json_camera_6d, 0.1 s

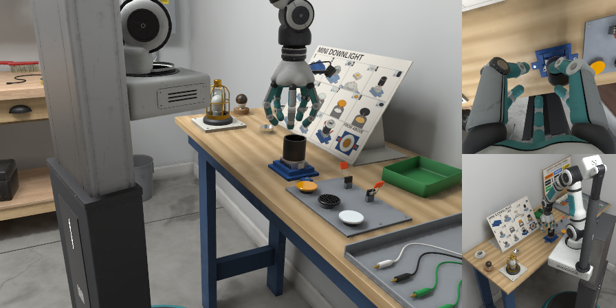R 151 -88 1021, 0 93 36, -68 27 -69, 62, tips 0 -39 147, 37 -12 147, 23 31 146, -23 31 147, -37 -11 147. Base. Camera 405, 0 -93 -36
{"arm": {"position": [0.151, -0.088, 1.021], "rotation": [0.736, 0.244, -0.632, -0.677, 0.267, -0.685], "gripper": 0.062, "thumb": [0.000, -0.039, 0.147], "index": [0.037, -0.012, 0.147], "middle": [0.023, 0.031, 0.146], "ring": [-0.023, 0.031, 0.147], "little": [-0.037, -0.011, 0.147]}, "base": [0.000, 0.000, 0.000]}

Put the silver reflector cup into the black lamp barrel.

{"arm": {"position": [0.144, -0.103, 1.077], "rotation": [0.781, 0.225, -0.582, -0.625, 0.283, -0.728], "gripper": 0.062, "thumb": [0.000, -0.039, 0.147], "index": [0.037, -0.012, 0.147], "middle": [0.023, 0.032, 0.146], "ring": [-0.023, 0.031, 0.147], "little": [-0.036, -0.011, 0.147]}, "base": [0.000, 0.000, 0.000]}
